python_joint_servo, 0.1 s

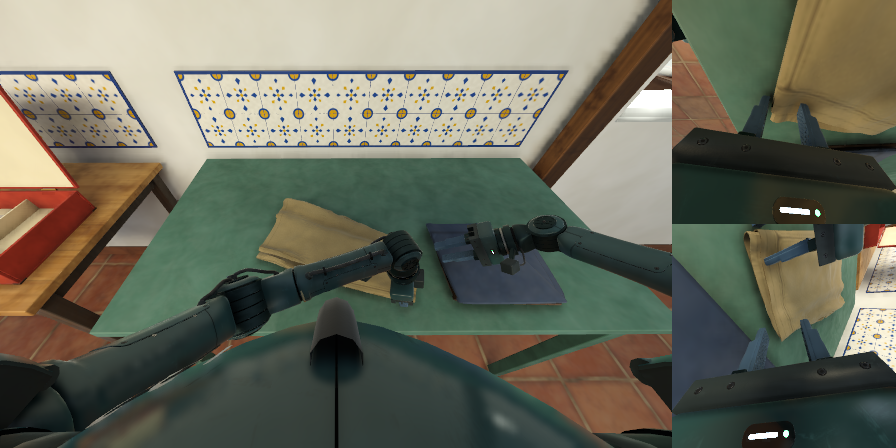R joints 51 68 -79 86 139 -48 -4, 455 -282 886, 20 76 -61, 15 60 79, 45. L joints 43 -10 -73 72 40 -80 -31, 370 -176 819, 3 -25 -97, 97 -22 9, 39. Torso joints 455. Base. Head 0 48. Camera 108 0 1381, 67 0 -74, 0 -100 0
right.servo_j([0.894, 1.195, -1.386, 1.501, 2.419, -0.840, -0.066])
right.gripper.move(0.045)
left.servo_j([0.743, -0.170, -1.269, 1.258, 0.705, -1.401, -0.549])
left.gripper.move(0.039)
torso.move(0.455)
base.move(0.000, 0.000, 0.000)
head.move(0.002, 0.838)

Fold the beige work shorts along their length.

right.servo_j([0.894, 1.194, -1.385, 1.500, 2.419, -0.841, -0.066])
left.servo_j([0.740, -0.172, -1.271, 1.249, 0.704, -1.395, -0.552])
